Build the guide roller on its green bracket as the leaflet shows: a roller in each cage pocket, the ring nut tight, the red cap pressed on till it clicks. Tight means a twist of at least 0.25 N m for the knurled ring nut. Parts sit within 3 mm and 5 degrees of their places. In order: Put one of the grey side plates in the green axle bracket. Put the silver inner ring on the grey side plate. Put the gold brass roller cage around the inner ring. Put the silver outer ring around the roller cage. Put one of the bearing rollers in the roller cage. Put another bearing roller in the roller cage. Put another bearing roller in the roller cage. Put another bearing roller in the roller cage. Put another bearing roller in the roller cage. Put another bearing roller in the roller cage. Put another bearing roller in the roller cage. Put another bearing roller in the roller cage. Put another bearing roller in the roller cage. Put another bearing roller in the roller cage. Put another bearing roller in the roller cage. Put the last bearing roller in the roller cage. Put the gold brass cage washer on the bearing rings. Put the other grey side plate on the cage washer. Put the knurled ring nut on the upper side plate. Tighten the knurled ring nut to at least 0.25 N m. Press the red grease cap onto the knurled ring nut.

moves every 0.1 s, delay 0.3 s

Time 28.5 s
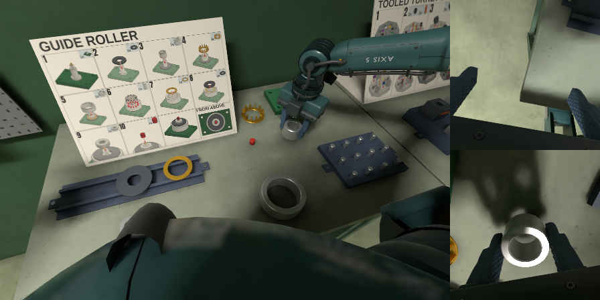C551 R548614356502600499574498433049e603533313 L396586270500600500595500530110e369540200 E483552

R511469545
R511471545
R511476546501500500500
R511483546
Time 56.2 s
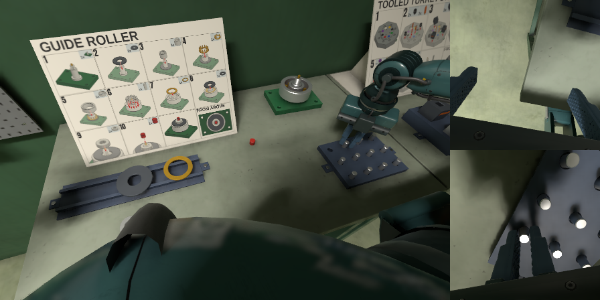C551 R584616343502600499586498448012e625541284 L396586270500600501595500530110e369540200 E483552

R500500500500500500497
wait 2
R499491501
R498481504
R491475515
R484475526
R479477535e481486535 Le500501500
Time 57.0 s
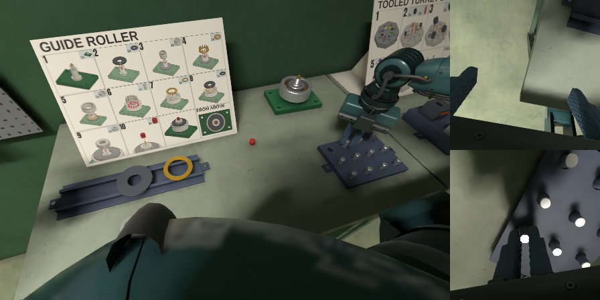C551 R583612344501600499586498448011e625541284 L396586270500600500595500530110e369540200 E483552

R477480539e477482537
R476482541
R475486541
R475489542
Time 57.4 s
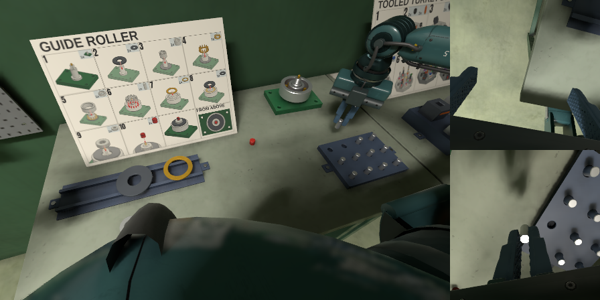C551 R575602358502600499586498448011e617536297 L396586270500600501595500530110e369540200 E483552

R475491542
R475495541
R476499539
R481501531
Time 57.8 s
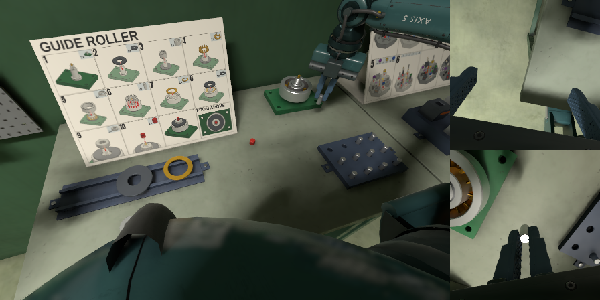C551 R566598373502600499586498448011e607532309 L396586270500600501595500530110e369540200 E483552

R488501521
R495501511
hold
hold
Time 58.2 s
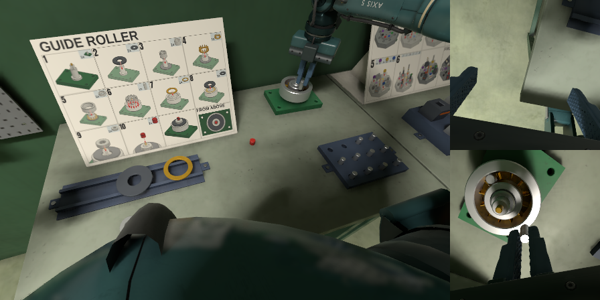C551 R557597388502600499586498448011e589532322 L396586270500600500595500530110e369540200 E483552

hold
R500500500500500501500
R500501500
R499506501
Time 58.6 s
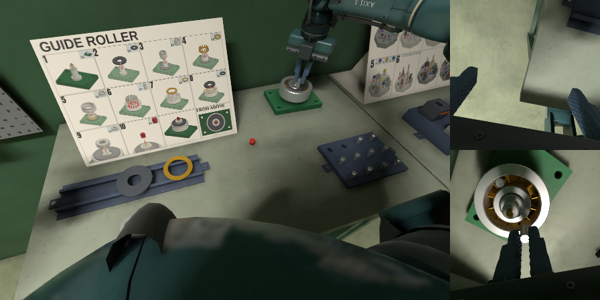C551 R556597389502600499586498448011e588533323 L396586270500600501595500530110e369540200 E483552

R499511501
R499515501
R500515501
R500511500
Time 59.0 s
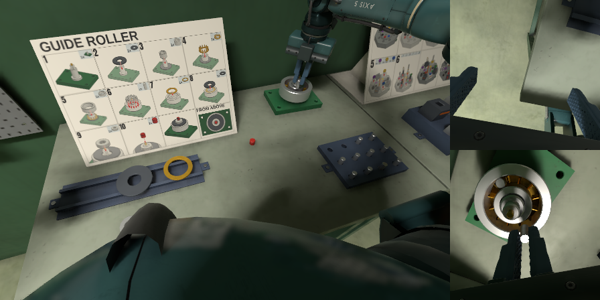C551 R556600390501600499586499448011e588534323 L396586270500600501595500530110e369540200 E483552

R500507500500500500513
hold
hold
hold
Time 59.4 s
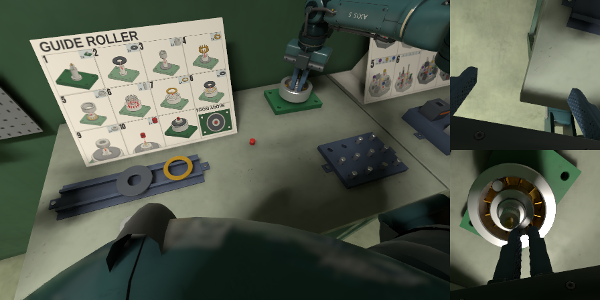C551 R556605390501600499586499448011e587536323 L396586270500600501595500530110e369540200 E483552

hold
hold
R500487500500501499500
R500475500501502499500e502485497
R501472498501502499500
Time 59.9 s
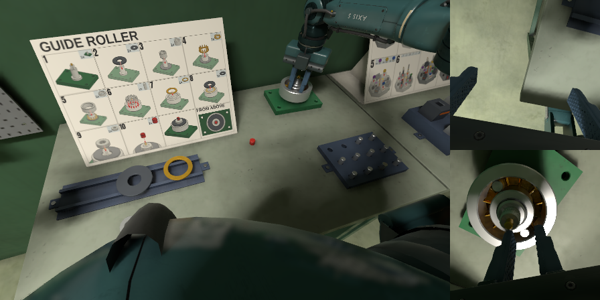C551 R556605390501600499586499448024e587536324 L396586270500600501595500530110e369540200 E483552

R505479495501502499500
R513490486501503499500
R523500476502504499500
R530509467502505498500
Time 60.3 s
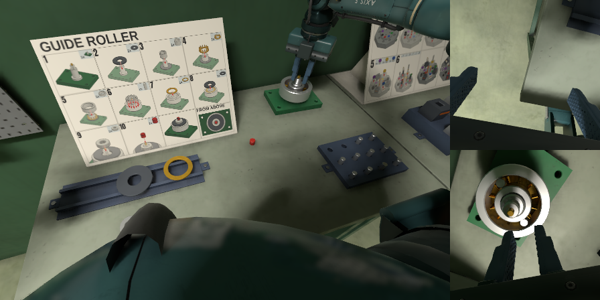C551 R557595389502600501584498446024e589531322 L396586270500600501595500530110e369540200 E483552

R533514463502506498500
R535517461502506498500
R535517462503506498500
R535517461502506498500
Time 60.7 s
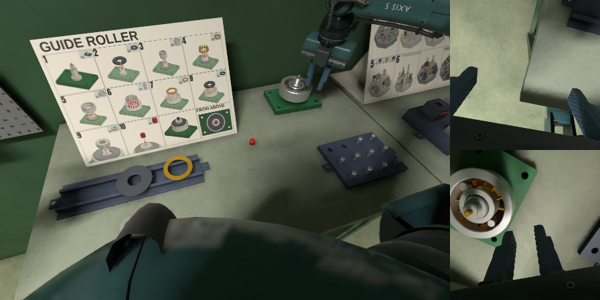C551 R568597376505600504580498440024e605532311 L396586270500600501595500530110e369540200 E483552

R534517461502506498500
R534517462502506497500
R532516464502506497500
R525512471502505498500
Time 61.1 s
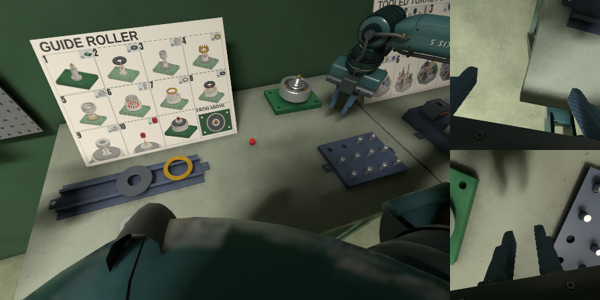C551 R583604360508599507574499433024e619537294 L396586270500600500595500530110e369540200 E483552

R518508480501503499500
R509504490
R503502497
hold
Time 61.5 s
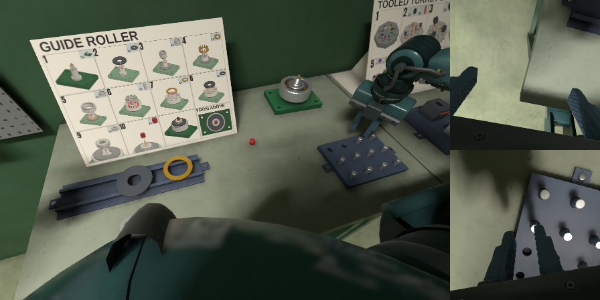C551 R593609348512599510570499428024e626541282 L396586270500600501595500530110e369540200 E483552

hold
R500508500
R500516500
R500515500
R500509500500500500485
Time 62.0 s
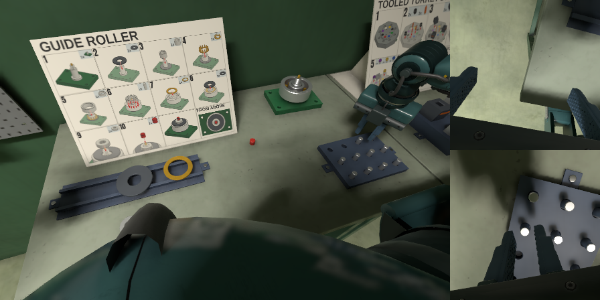C551 R595610347512599510570499428024e627542279 L396586270500600501595500530110e369540200 E483552

R500504500
R500502501
hold
R500501500
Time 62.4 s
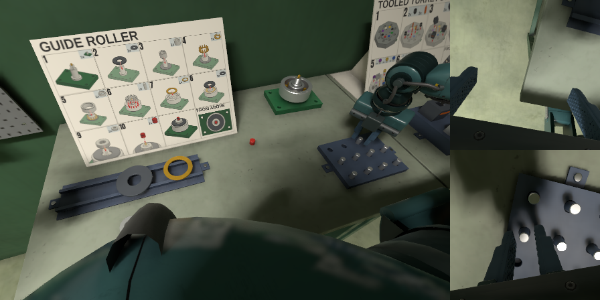C551 R595615347512599509570498428016e626542280 L396586270500600501595500530110e369540200 E483552

R500501500500500500497
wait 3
R500489501
R498477504
R491469516
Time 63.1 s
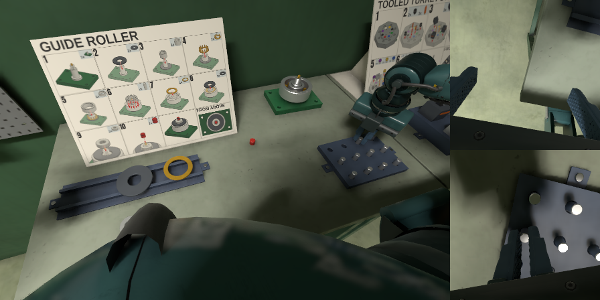C551 R595615347512599509570498428011e626542280 L396586270500600501595500530110e369540200 E483552

R484470529
R479474539e482485538
R476480542e477482541
R475483544e472481543
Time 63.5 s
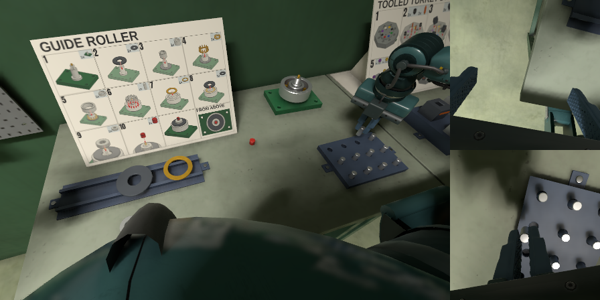C551 R592606352512599510570499428011e626541282 L396586270500600501595500530110e369540200 E483552

R476484545
R476485545
R476486544
R475486545
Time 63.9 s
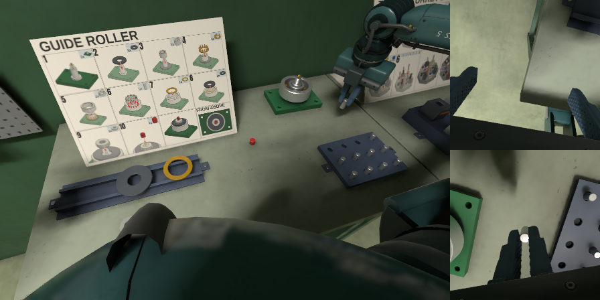C551 R582597369512599509570498428011e616534299 L396586270500600500595500530110e369540200 E483552

R475488545
R477498542
R480507537
R487515526501500500500
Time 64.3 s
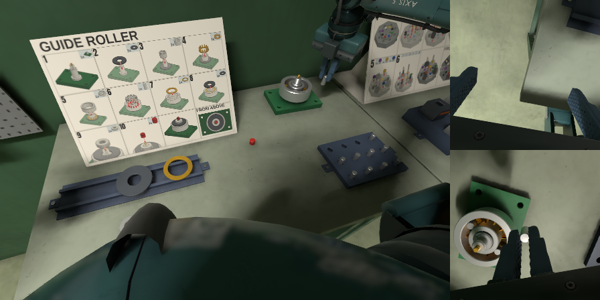C551 R571591391512599509569498428011e595530318 L396586270500600501595500530110e369540200 E483552

R493518514
R499512505
R500505502
hold
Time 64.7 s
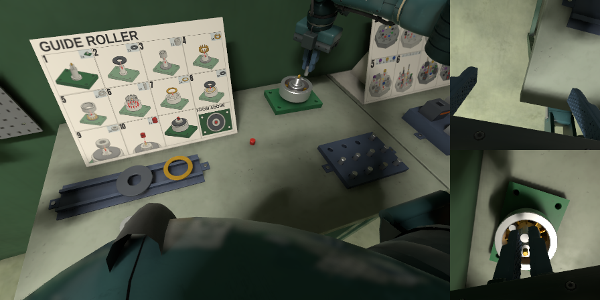C551 R564595402512599509569498428011e582532325 L396586270500600500595500530110e369540200 E483552

R500500500
R500501500
R500507501
R499514501
R499515501
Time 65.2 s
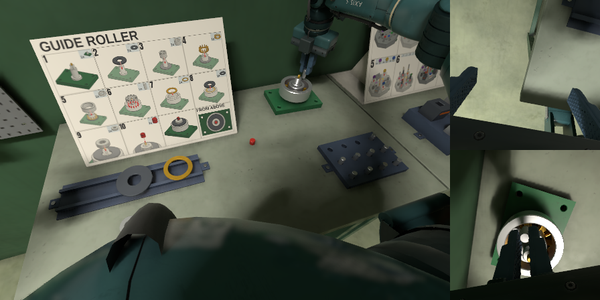C551 R564597403512599510569498428011e581534326 L396586270500600501595500530110e369540200 E483552

R500512500
R500508500
R500505500500500500513
hold
